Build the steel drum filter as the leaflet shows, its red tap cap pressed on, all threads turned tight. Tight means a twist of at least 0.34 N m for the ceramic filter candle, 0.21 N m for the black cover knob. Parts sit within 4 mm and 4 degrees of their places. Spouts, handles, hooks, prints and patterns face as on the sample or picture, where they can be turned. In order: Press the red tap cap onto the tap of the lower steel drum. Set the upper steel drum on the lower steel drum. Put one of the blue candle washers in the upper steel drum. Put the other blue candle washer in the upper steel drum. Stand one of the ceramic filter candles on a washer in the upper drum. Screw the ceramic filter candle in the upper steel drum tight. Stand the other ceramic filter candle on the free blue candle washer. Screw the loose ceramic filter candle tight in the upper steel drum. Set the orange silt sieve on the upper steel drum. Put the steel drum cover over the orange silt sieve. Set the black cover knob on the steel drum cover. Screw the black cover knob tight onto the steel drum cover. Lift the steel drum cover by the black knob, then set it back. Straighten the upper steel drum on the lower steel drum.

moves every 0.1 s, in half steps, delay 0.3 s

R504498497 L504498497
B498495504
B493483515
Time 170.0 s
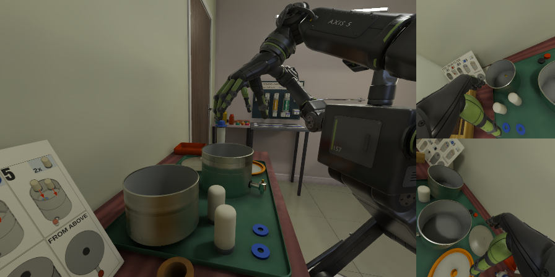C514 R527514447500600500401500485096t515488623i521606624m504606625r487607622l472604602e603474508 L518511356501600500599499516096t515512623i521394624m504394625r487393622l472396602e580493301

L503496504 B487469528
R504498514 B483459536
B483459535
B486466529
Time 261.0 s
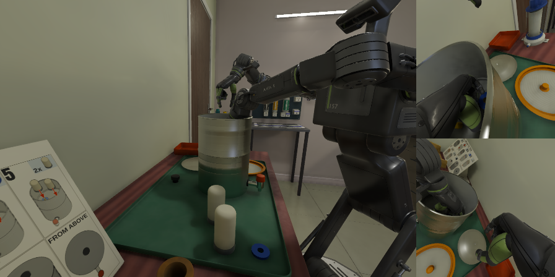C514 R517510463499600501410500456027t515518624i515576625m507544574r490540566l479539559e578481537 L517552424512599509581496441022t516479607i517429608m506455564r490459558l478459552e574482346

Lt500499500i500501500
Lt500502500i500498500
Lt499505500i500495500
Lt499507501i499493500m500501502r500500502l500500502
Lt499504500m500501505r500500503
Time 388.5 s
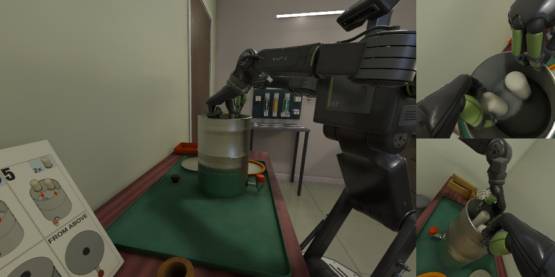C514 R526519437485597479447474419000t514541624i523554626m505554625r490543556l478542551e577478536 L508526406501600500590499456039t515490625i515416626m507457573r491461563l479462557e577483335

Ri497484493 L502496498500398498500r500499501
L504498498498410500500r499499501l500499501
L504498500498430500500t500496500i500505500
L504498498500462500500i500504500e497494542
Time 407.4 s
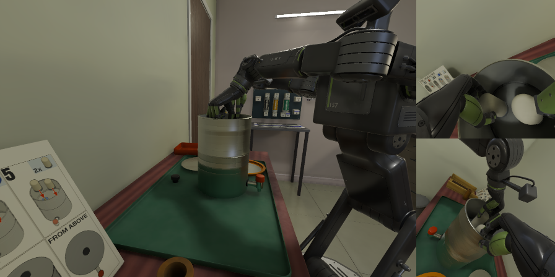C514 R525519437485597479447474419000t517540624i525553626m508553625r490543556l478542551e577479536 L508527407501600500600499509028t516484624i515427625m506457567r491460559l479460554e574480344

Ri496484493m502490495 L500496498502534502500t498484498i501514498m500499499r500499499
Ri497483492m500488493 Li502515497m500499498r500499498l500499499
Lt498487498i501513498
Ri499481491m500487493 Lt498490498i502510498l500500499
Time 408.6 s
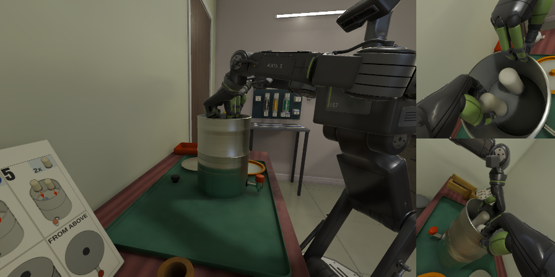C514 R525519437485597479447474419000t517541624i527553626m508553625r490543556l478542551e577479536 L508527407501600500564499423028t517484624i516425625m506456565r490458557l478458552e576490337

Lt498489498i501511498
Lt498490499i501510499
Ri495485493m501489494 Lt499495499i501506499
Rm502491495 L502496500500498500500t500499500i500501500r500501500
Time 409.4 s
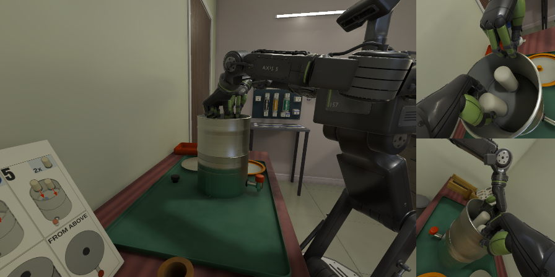C514 R526519437485597479447474419000t516541624i524554626m505554625r490543556l478542551e577478536 L508527407500600500552500415029t517484624i516425626m506455563r490457556l478458551e576490339

Rt500523490i494486494m501489494 L504498498500438500500t499503500m500502507l500501503
L504498498500424500500t499500500m500501507r500503504l501501505
L504498498500414500500m500500505r500501505l500500503e494480512
Ri495484493m499487493 L502498500500406500500m500500504l500500503
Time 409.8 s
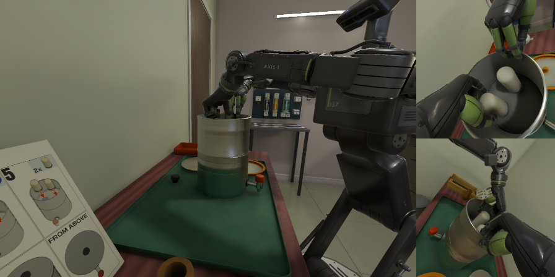C514 R525519437485597479447474419000t516541624i527553626m504553625r490543556l478542551e577478536 L507527407500600500564500423039t516490624i516417626m506456565r490459558l478459552e576488337

L502498500500402500500r500499503l500500502
L504498500500400500500r500500502
Ri493486494m496486492 L504498500500396500500e482480584
L504498498500404500500l501500501
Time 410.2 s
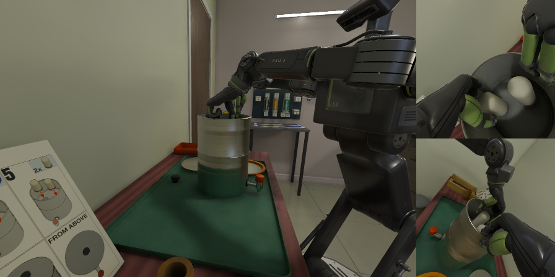C514 R526519437485597479447474419000t516541624i526554626m508554625r490543556l478542551e577478536 L508527406501600500597499475039t515490624i516417626m506457573r490460564l478460557e576484338

L506498498500420498500t500498500i500502500l501501501
Rt501522490i495484493m500488494 L504498498500448498500t500495500i500504500
Ri495483492m501489494
Lt500496500i500505500
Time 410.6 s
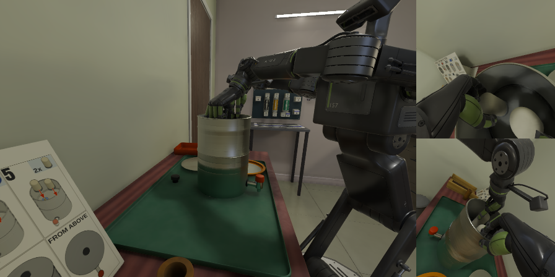C514 R526519437485597479447474419000t516541624i525554626m505554625r490543556l478542551e577479536 L507527406500600500589500546039t515490624i516417626m506457574r490460566l478460559e573480354

L504498498500504500500t500496500i500505500
Ri501480490m501488494 L504498500500516500500i500505500
L502498500500534500500t500496500i500501500
L502498500500544500500i500505499
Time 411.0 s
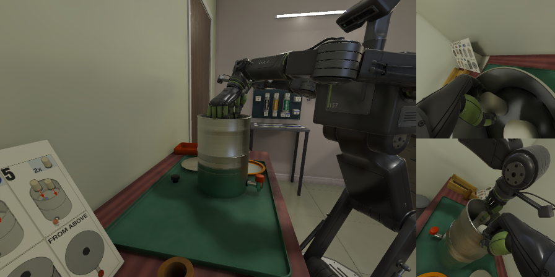C514 R526519437485597479447474419000t514541624i518554625m505554625r490543556l478542551e577479536 L508527406501600500576499565032t515486624i516421626m506457574r490460566l479461559e572481360

Ri498482492m498487493 L504496498500548500500t500490499i501512498m500500498r500499498l500499498e507500454
L504496498500536502500t500484497i502518496m500500497r500500497l500500497
Rt501523490i497484493 Lm500500497l501500497
Ri495487494m501490494 Lt499482497i502517497m500500497r500500497l501500498
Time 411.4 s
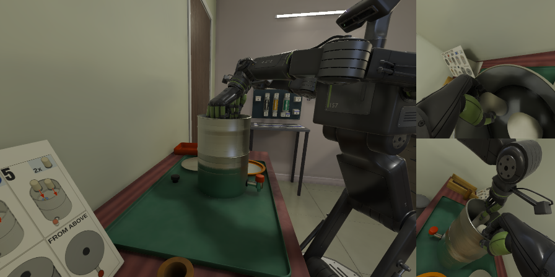C514 R525519437485597479447474419000t515541624i522553625m507554625r490543556l478542551e577479536 L507527407501600500588499548028t516483625i515423626m506457574r490460566l479461559e572481354

Rt499524489i494489495m502491495 Lt499484497i502515497m500500497r500500497l501499498
L502496498500502500500t499485497m500500497r500500497l500500498
Ri494486494m500489494 L502498498500528500500t499487498i501513498m500500497r500500497l500500498
Rt499522490i495484493m499487493 L502498498502564500500t499488498i501512498m500500497r500500497l500500498
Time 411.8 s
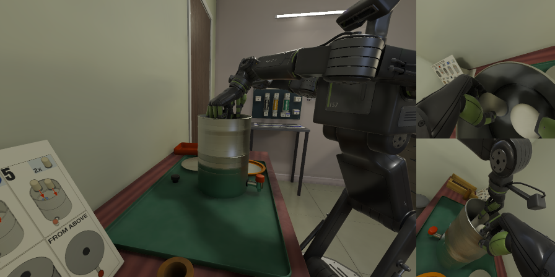C514 R525519437485597479447474419000t517540624i528552625m504553625r490543556l478542551e577478536 L508527406500600500594500533027t516483624i515426625m506457571r490460563l479461556e573481350

L502496498502584500500i501511498m500500497l500499498e515512442
Ri497482491 L502496498500590500500t499489498i501510498m500500497r499499498l500499498
Ri497483492m496486492 L502496498500564502500t498490499m500499498
L502496498502530502500m500499498l500499499
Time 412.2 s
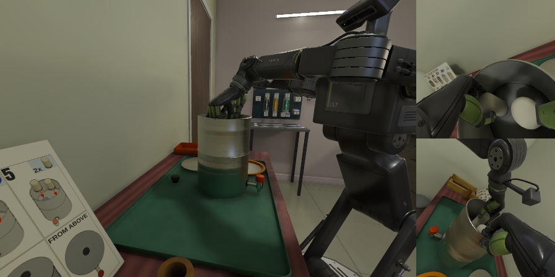C514 R526519437485597479447474419000t516541624i523554626m508554625r490543556l478542551e577478536 L508527407501600500599499511027t516483624i515425625m506457567r491460559l479460554e574482345

Lt495489498m500499499r500499499l500499499
Lm500499499
Lt494489498i502511498r500498499
L502496498500512500500t494482496i503518496
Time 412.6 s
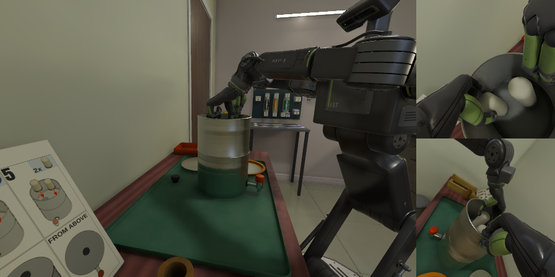C514 R526519437485597479447474419000t516541624i522553625m509553625r490543556l478542551e577478536 L508527407500600500594500466027t519483625i514425625m506456564r490459557l479459552e576485337

L502496500500528500500t495476494i504524494
L502496500500538500500
L502496498500542502500t494477494i504524494
L504496498500530502500t494478495
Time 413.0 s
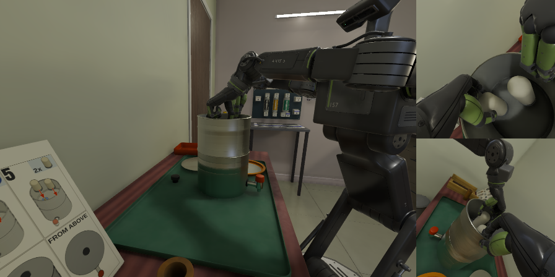C514 R526519437485597479447474419000t516541624i522553626m509553625r490543556l478542551e577478536 L508527407501600500592499461027t518482624i514425625m506455563r490458556l478458551e576485337

L504496498500514500500t492480495i504523495
Lt491481496i504522495
L504496500t490482496
Lt489484496i504520496
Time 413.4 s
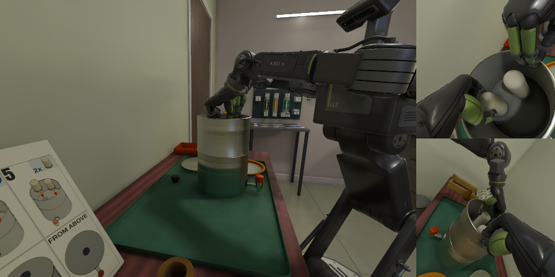C514 R526519437485597479447474419000t516541624i522553626m509553625r490543556l478542551e577478536 L507527407500600500581500441026t520481624i514425625m506455563r490458556l478458551e577488336

L504496500500508500500
L504496498500518500500t489484496
L504496498502524500500
L504496500502524500500e498502504
L504496500500518500500
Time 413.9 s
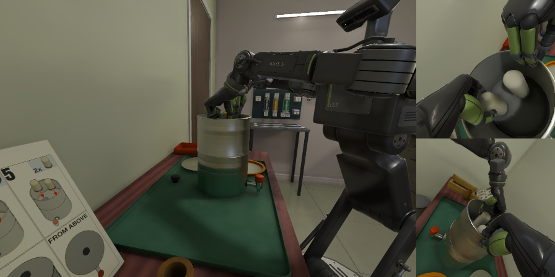C514 R526519437485597479447474419000t516541624i522553626m509553625r490543556l478542551e577478536 L507527407500600500580500440026t520481624i514424625m506455563r490458556l478458551e577488336

Rt499523490i498484493m496486492 L506496500
hold
hold
Rm496485491 L506496498500510500500t488486497i504520496
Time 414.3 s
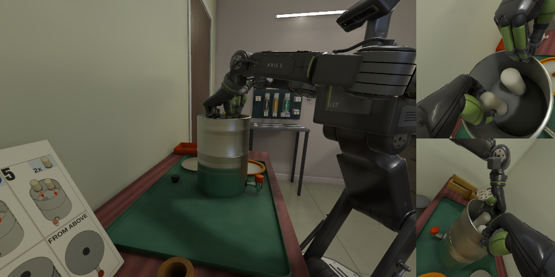C514 R526519437485597479447474419000t516541624i522553626m509553625r490543556l478542551e577478536 L507527407500600500571500430026t520481624i514424625m506455563r490458556l478458551e577488337

L506496498500516500500
Ri498484493m497486492 L504496500500518500500
Rt499523490m500489494 L504496500500518500500t488487497i504520496
L506496500t488488497i505519496
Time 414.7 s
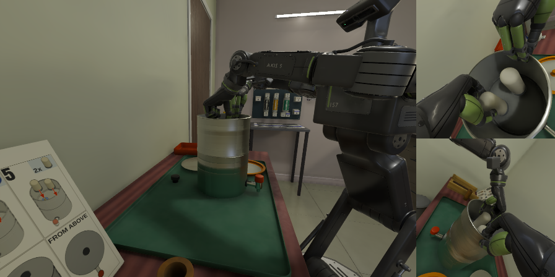C514 R526519437485597479447474419000t516541624i522554626m507553625r490543556l478542551e577478536 L507527407500600500569500427026t521480624i514424625m506455563r490458556l478458551e577488337

Ri497486494 L506496500500508500500
Rm498488493 Li504518497
hold
Li504519496
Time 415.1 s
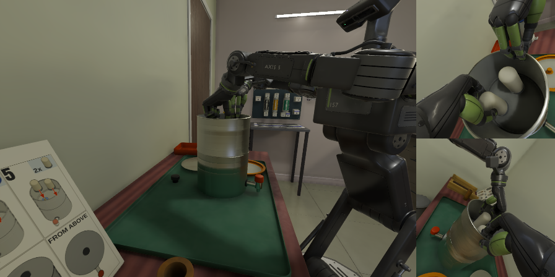C514 R526519437485597479447474419000t516541624i524554626m507553625r490543556l478542551e577478536 L507527407500600500563500423026t522480624i514424625m506455563r490458556l478458551e576489337

Rm502492496 L506496500500502500500
L506496500500498500500
L506496500500492500500
Rt498523490m501489494 L506496500500490500500
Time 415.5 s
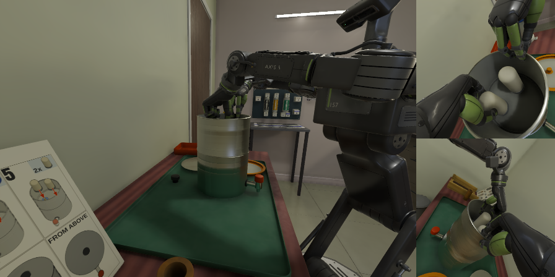C514 R526519437485597479447474419000t516541624i524554626m502553625r490543556l478542551e577478536 L507527407500600501563500422026t522480624i513423625m506455563r490458556l478458551e576489337

L506496500500492500500
L506496500500494500500t493490498i504515498
Rm498487493 Lt498497500i501505500
Lt501501500i500499500
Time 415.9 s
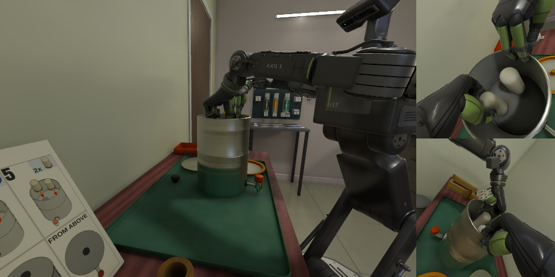C514 R526519437485597479447474419000t516541624i524554626m507553625r490543556l478542551e577479536 L507527407500600500569500428026t520481624i514424625m506455563r490458556l478458551e577489337

Rm497486492 Lt501503500i500497500
Lt500505500i500495500
Lt498509500i501492500m500501505r500501502l500502504
Lt496507500i501495500m500501506r500502506l500501503
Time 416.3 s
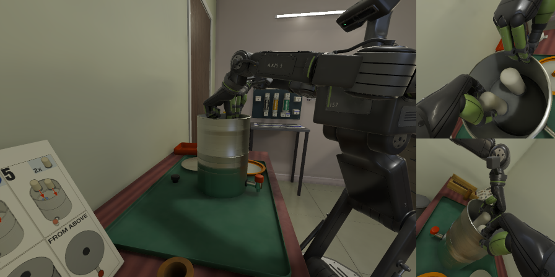C514 R526519437485597479447474419000t516541624i524554626m509553625r490543556l478542551e577478536 L507527407500600500571500429028t520482624i513422626m506455563r490458556l478458551e577489336

Rm498487493 Li501498500m500500506r500500505l501502506
Lt497502500m500500506r500501503l501501504
Rm499488494 Lm500500505r500500502l501501504
Rm501491495 L502498498t499500500m500501504r500500502l500500502
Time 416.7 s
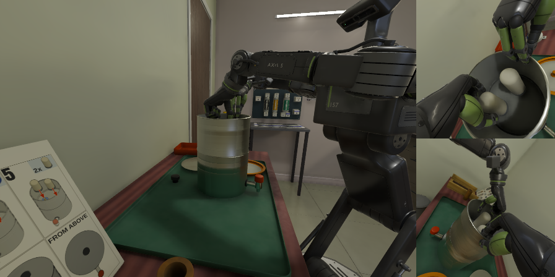C514 R526519437485597479447474419000t516541624i524554626m507553625r490543556l478542551e577478536 L508527407500600501570500429039t518490624i514415626m506456568r490459560l478460554e577489336

Lr500500502l500500502
Lr500500502
Rt498522490m501489494 Lr500500502
L502494498r500500502
L502482498r500501501
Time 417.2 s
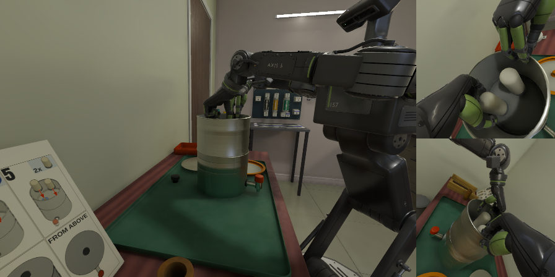C514 R526519437485597479447474419000t515541624i524554626m504554625r490543556l478542551e577478536 L508527407500600500570500429040t515491624i514415626m506457574r490459564l479461559e577489336

L504464498
Ri496485493m499488493 L504438498
L502414498
L502402500e498442518
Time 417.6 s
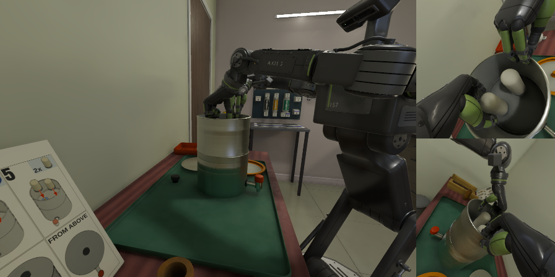C514 R526519437485597479447474419000t515541624i524554626m506554625r490543556l478542551e577478536 L508524407500600500570500429040t515491624i514415626m506457574r490460566l479461560e577488337

L504406500
L504428498
L504454498
L502476498
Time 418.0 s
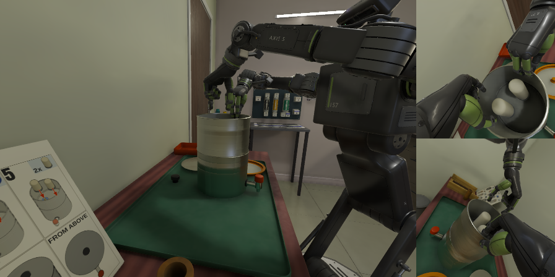C514 R526519437485597479447474419000t515541624i523554626m505553625r490543556l478542551e577479536 L507506407500600500570500429040t515491624i514415626m506457574r490460566l479461560e576479338

hold
hold
hold
hold
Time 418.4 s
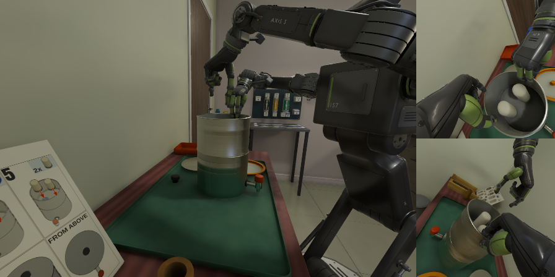C514 R526519437485597479447474419000t515541624i523554626m505553625r490543556l478542551e577479536 L507498407500600500570500429040t515491624i514415626m506457574r490460566l479461560e577473341

R502494500t499527487i497482491m500486492
R500492500t501535480i495477488m499482489
R498490500500496502500t502536479i496476487
R498488502500492502500i497475486
R498490502498492500500i495478488m499481488
R500494500i494479489
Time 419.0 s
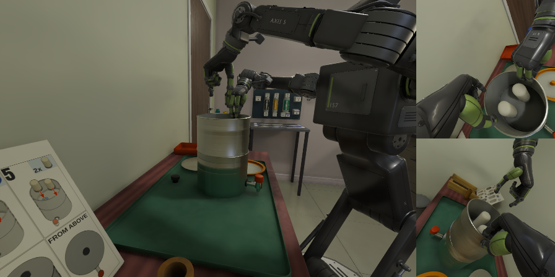C514 R525519437485597480447475419000t514541624i522554625m505553625r490543556l478542551e577479536 L507498407500600500570500429040t515491624i514415626m506457574r490460566l479461560e577473341

R504498498500498502500
R506500496500500502500
hold
R504498498
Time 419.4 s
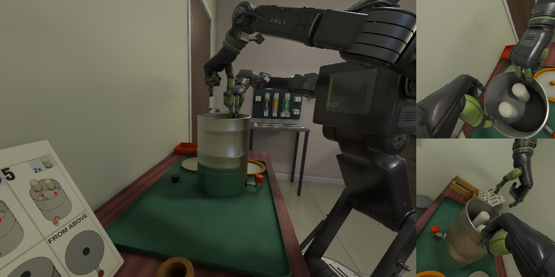C514 R524519438486597479451474417000t515541624i525553625m505553625r490543556l478542551e577479536 L507498407500600500570500429040t515491624i514415626m506457574r490460566l479461560e577473341

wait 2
R504494498
R504490498500500500500
R506490496500502500500
R506494494500504500500
R506498496
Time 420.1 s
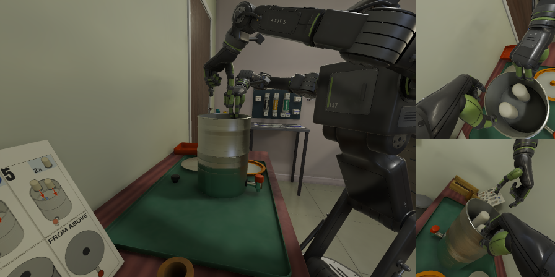C514 R525519438486597479451474417000t515541624i525553625m505553625r490543556l478542551e578479536 L507498407500600500570500429040t515491624i514415626m506457574r490460566l479461560e577473341

R504502498
R504500498
hold
hold
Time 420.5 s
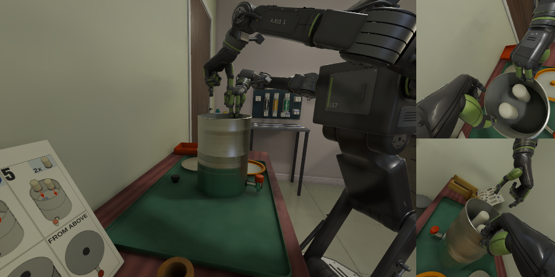C514 R525519437486597479449475418000t515541624i525553625m505553625r490543556l478542551e577479536 L507498407500600500570500429040t515491624i514415626m506457574r490460566l479461560e577473341

hold
R504496498
R504496498500502502500
R506494496500504502500
R508494496500504500500
R508496496500504500500
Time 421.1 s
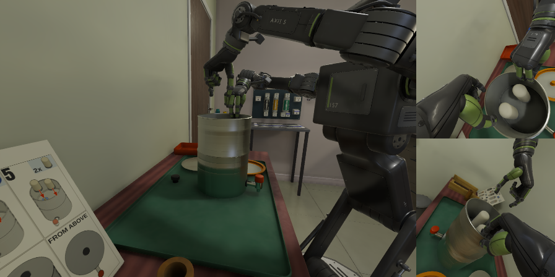C514 R525519438486597479449475418000t515541624i525553625m505553625r490543556l478542551e577479536 L507498407500600500570500429040t515491624i514415626m506457574r490460566l479461560e577473341

R506496496
R506494496500502500500
R506496496
hold
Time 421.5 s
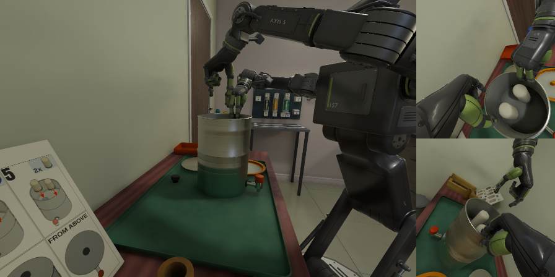C514 R526519437485597480446475420000t515541624i525553625m505554625r490543556l478542551e577479536 L507498407500600500570500429040t515491624i514415626m506457574r490460566l479461560e577473341

hold
hold
hold
R502496498
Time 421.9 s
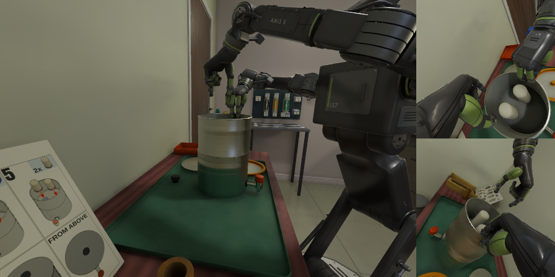C514 R526519437485597480445475420000t515541624i525553625m505553625r490543556l478542551e577479536 L507498407500600500570500429040t515491624i514415626m506457574r490460566l479461560e577473341

hold
R502496500
R500498500
Rt502536479i493478488
R500498500
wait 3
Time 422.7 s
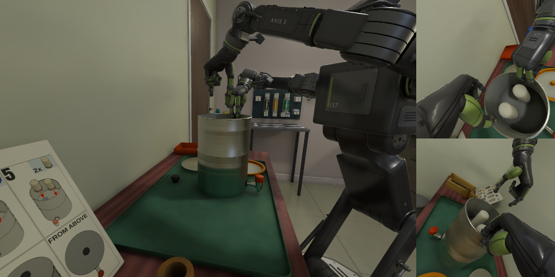C514 R526519437485597480445475420000t515541624i525553625m505554625r490543556l478542551e577479536 L507498407500600500570500429040t515491624i514415626m506457574r490460566l479461560e577473341

hold
hold
R500498500
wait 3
Rt501519492i497488495m500490495 L510500488500496500500
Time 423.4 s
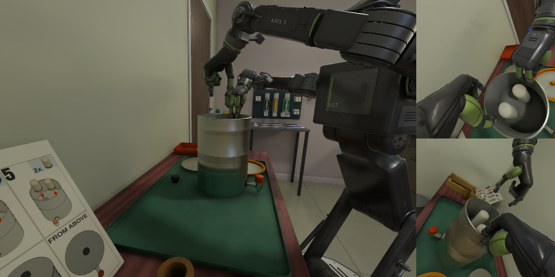C514 R525519437485597480446475420000t515542624i524553625m505554625r490543556l478542551e577479536 L507498407500600500570500429040t515491624i514415626m506457574r490460566l479461559e577473341

Rt500499500i500499500m500499500 L519502472500492500500
Rt500498500i500502500m500502500 L533504447500486500500
Rt500496500i500504500m500504500 L542506429500480500500
Rt500490500i501510499m500510499r500499502l500499501 L550510417500476498500e542500419
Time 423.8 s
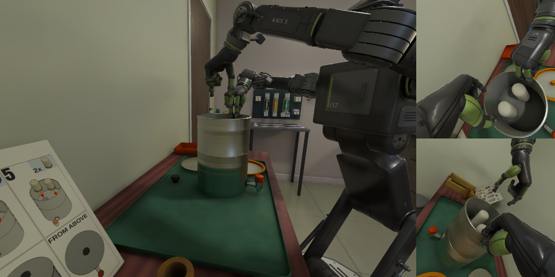C514 R525519438485597480446475420000t515541624i524554626m505554626r490543556l478542551e577479536 L508498405500600500572500430040t515491624i514415626m506457574r490460566l479461560e577473340

R504496498t500485500i500513499m500512499r500500504l501497503 L554510413500476498500
Rt500489500i500510500m501509500r500499504l501498505 L554508413500476500500
Rt500495500i499504500m501504500r500497504 L554510413500474500500
Rr500498504l500500502 L554510413500474498500
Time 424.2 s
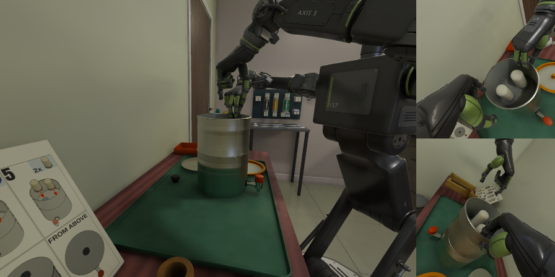C514 R525519437485597480446475420012t515534624i524560625m505561625r490542557l478541551e577479536 L517501390500600500582500442040t515491624i514415626m506457574r490460566l479461560e584474324

R502494498r500499505l500500502 L554510413500476498500
R502482498 L554510411500476500500e571508440
R502466502500502500500t500497500i500503500m500503500r500500502l500500502 L554510411500476500500e575504446
R501456522502504500500r500500501 L554512411500476498500
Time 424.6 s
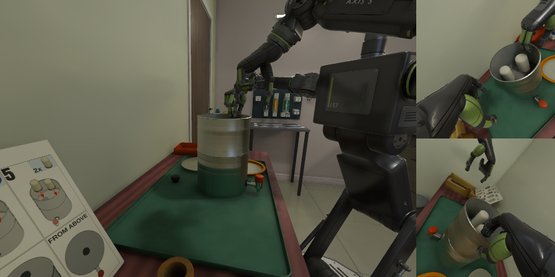C514 R525519437485597480446475420026t515526624i523567625m506568625r490540563l478539556e577479536 L529503371500600501591500459040t515491624i514415626m506457574r490460566l479461560e597476308

R497458548504506498500m500502500l500500502 L554512413500476498500
R494488570504510496500l501500502 L552508415498474500500
R496530582506512492500 L552510413498474498500
R510568570508514492500 L552510415500476498500
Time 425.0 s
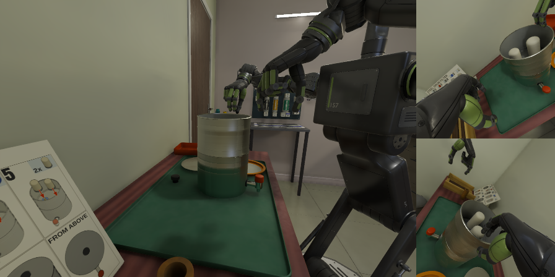C514 R525512441484597481444475421031t515524624i523570625m506570625r490540566l478539558e578478537 L540506352500600501597500476040t515491624i514415626m506457574r490460566l479461560e613478295

R521588547510514492500 L552510415500476500500
R529596527510514492500 L550510417500476500500
R532598515508514494500 L546510423500478498500
R534600509508514494500 L535508441500484498500
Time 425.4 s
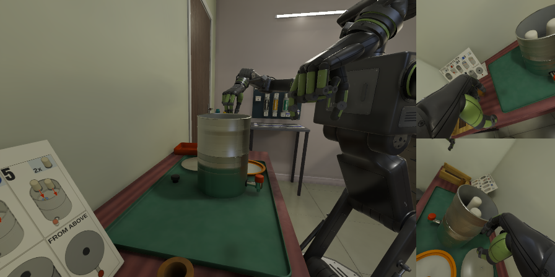C514 R525521456488598487435482426032t515523624i523570625m506570625r490540566l479539560e588484543 L551509333500600501600500495040t515491624i514415626m506457574r490460566l479461560e631481288

R534600509508512494500 L521504465498490500500
R536602507508512494500 L510500484
R536600505506512494500
R534596505506512494500
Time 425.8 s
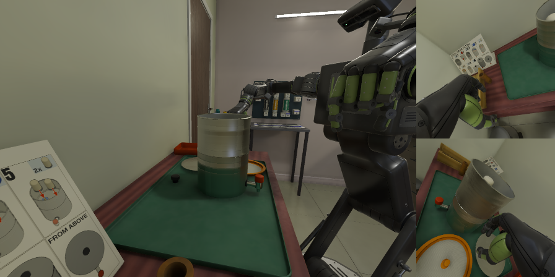C514 R532543460492600494427490432032t515523624i523570625m506570625r490540566l479539560e593488544 L560511319501600501600499509040t515491624i514415626m506457574r490460566l479461560e646484285

R532590505506512494500 L502498502
R524566503504508496500
R516542502504506498500
R508518502
